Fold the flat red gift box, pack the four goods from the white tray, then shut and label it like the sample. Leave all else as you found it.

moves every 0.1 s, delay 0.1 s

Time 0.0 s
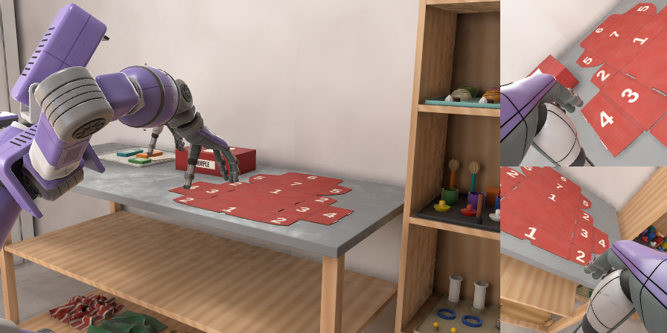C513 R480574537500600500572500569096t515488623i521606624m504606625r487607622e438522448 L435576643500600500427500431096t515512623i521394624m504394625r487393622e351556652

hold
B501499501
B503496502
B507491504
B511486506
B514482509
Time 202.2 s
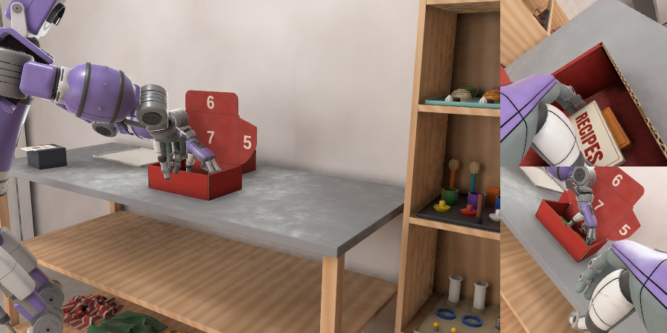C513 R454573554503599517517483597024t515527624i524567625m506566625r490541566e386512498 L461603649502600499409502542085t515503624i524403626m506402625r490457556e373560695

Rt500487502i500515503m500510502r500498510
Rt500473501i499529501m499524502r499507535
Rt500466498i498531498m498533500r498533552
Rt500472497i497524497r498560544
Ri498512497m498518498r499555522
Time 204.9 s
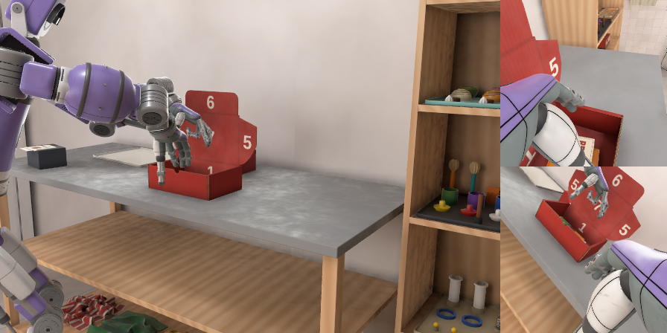C513 R454573554503599517517483597096t515488623i521605624m504606626r488607622e386512498 L452570645503585448400498491096t515512623i524395624m506394625r490460566e367562702

L486494496479481506500
L486494496480481506500
L486494496480481506500
L486495495479480506500
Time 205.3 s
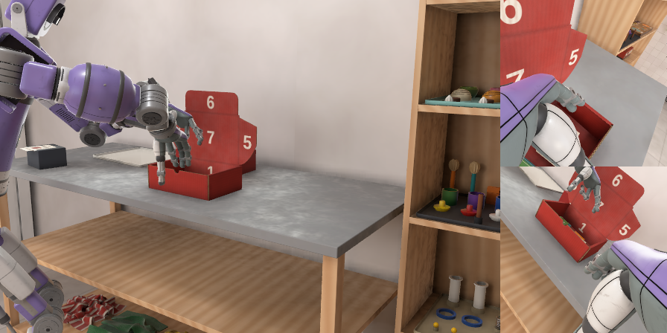C513 R454573554503599517517483597096t515488623i521605624m504606626r488607622e386512498 L446566643515566427408483466096t515512623i524395624m506394625r490460566e359571699

L486495495480480506500
L485494495479480506500
L486494495480481505500
L490497496486487504500
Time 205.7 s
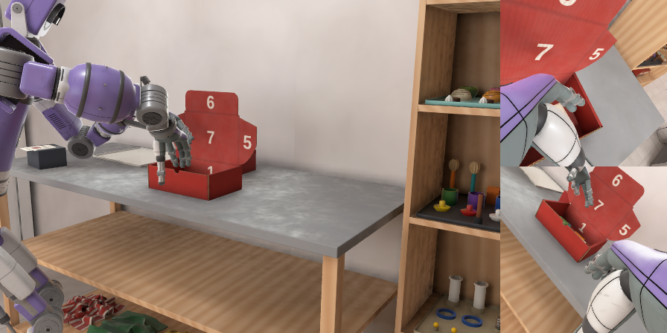C513 R454573554503599517517483597096t515488623i521605624m504606626r488607622e386512498 L441563640535543417423462448096t515512623i524395624m506394625r490460566e350580691

hold
hold
hold
L500500500
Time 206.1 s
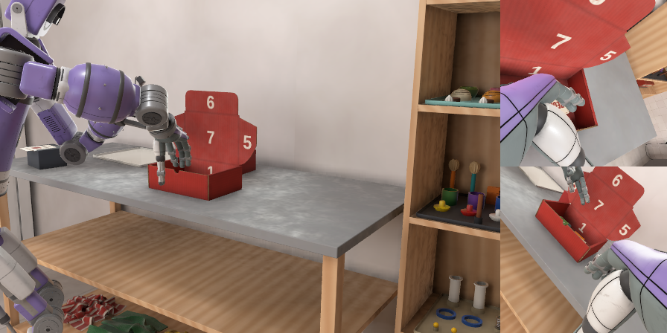C513 R454573554503599517517483597096t515488623i521605624m504606626r488607622e386512498 L439561639544533417431453445096t515512623i524395624m506394625r490460566e347584686

B500499501
B499496504
B499492508
B499488511
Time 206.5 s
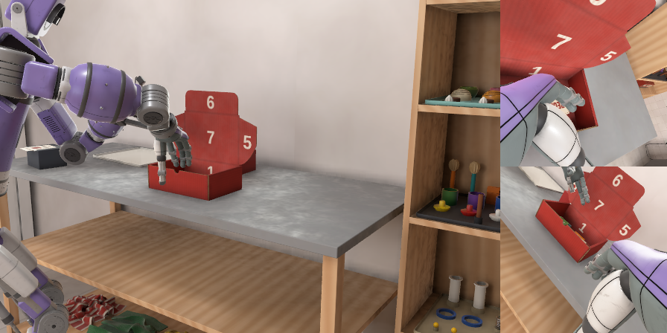C513 R455573554502599517516483597096t515488623i521605624m504606626r488607622e386512498 L438561640544533417431453445096t515512623i524395624m506394625r490460566e347584686

B498485514
B498482517
B498479520
B497476523
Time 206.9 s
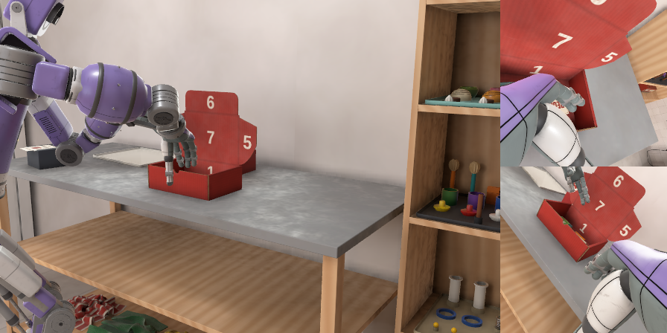C513 R459573554502599517511483598096t515488623i521605624m504606626r488607622e393512494 L439561638548534419434453441096t515512623i524395624m506394625r490460566e345584681

B497473525
B497471528
B497469530
B496467531
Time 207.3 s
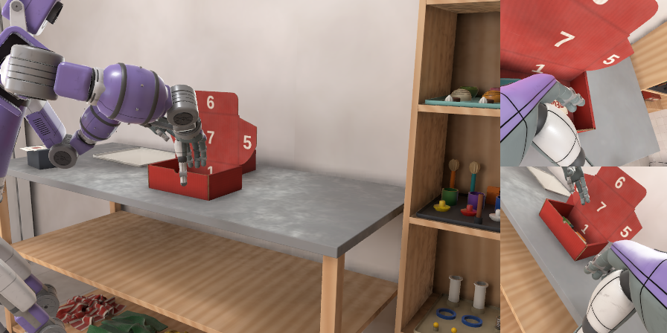C513 R467573553500599517503483599096t515488623i521605624m504606626r488607622e405512489 L440561635554534423439453436096t515512623i524395624m506394625r490460566e343584671

B496465533
B496464534
B496463535
B496462536
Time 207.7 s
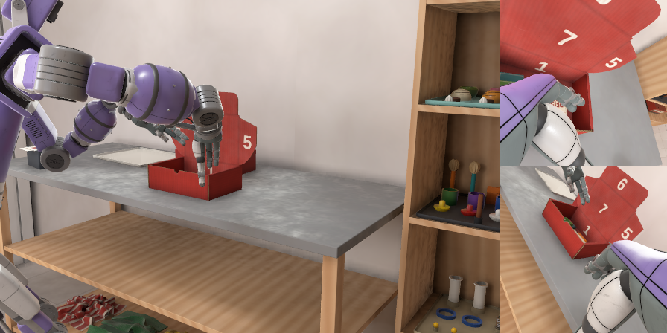C513 R477573553499599517493483598096t515488623i521605624m504606626r488607622e421512483 L441561632562534429445453430096t515512623i524395624m506394625r490460566e341584658

B497461537
B497462536
B496461537
B496463536
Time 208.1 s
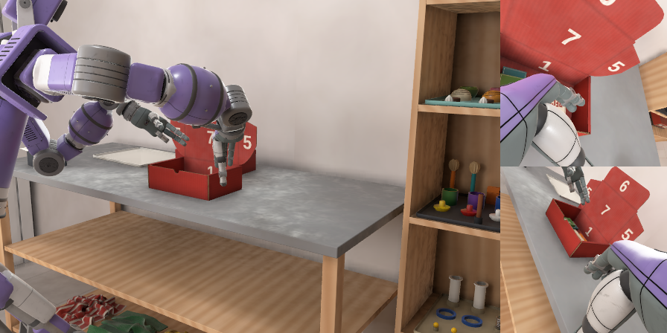C513 R487573554497599516482483597096t515488623i521605624m504606626r488607622e440512478 L443561629570534437454453425096t515512623i524395624m506394625r490460566e341584643

B496464534
B496465533
B497466532
B497468530
